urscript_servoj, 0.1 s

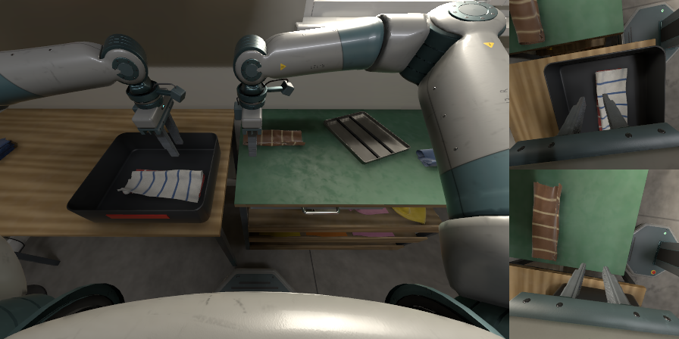R joints 105 16 -97 109 -82 83 1, 528 8 159, 7 0 -100, -100 0 -7, 41. L joints 102 52 -94 121 95 -90 -21, 527 257 161, 7 0 -100, -100 0 -7, 42. Torso joints 635. Base. Head 0 52. Camera 131 2 553, 61 0 -79, 0 -100 0
servoj([1.8244, 0.2851, -1.6874, 1.8956, -1.4260, 1.4537, 0.0229]) # right
rq_move(173) # right
servoj([1.7819, 0.9094, -1.6338, 2.1164, 1.6636, -1.5671, -0.3699]) # left
rq_move(171) # left
set_torso([0.635])
set_base([0.000, 0.000, 0.0000])
set_head([0.0010, 0.9079])

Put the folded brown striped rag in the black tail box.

servoj([1.8138, 0.4130, -1.7060, 1.8695, -1.4394, 1.4627, -0.1304]) # right
servoj([1.7577, 0.7413, -1.6285, 1.9934, 1.6551, -1.5462, -0.3239]) # left
set_base([0.000, 0.000, 0.0001])
set_head([0.0038, 0.9071])
